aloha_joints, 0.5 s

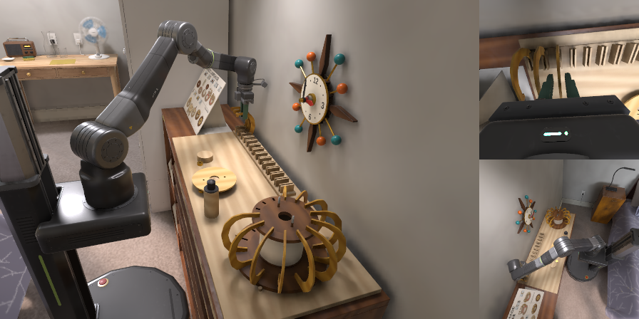R joints -39 60 45 0 76 39, 634 378 147, 0 0 -100, 0 -100 0, 23. Torso joints 469. Base. Camera 196 -855 655, 28 82 -49, 95 -31 4
[-0.678, 1.040, 0.782, -0.001, 1.318, 0.674, 0.20, 0.469, 0.000, 0.000, 0.000]

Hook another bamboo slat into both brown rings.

[-0.677, 1.037, 0.789, -0.002, 1.313, 0.675, 0.00, 0.469, 0.000, 0.000, 0.000]
